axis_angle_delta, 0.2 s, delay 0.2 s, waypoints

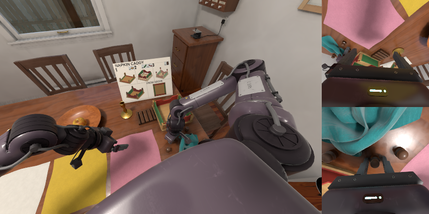R 289 -242 15, 0 0 -100, -26 96 0, 41. L 388 30 184, 17 -39 -91, 92 39 0, 110. Base. Head -33 52. Camera 118 -42 673, 51 -33 -79, -54 -84 0

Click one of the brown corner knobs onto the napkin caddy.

right position: 0.0 0.0 0.0; rotation: 0.14 -0.97 -0.21 0.3; gripper: 0.1
left position: 0.1 0.0 0.0; rotation: -0.06 -0.90 0.43 0.5
base: -0.1 0.0 0.0
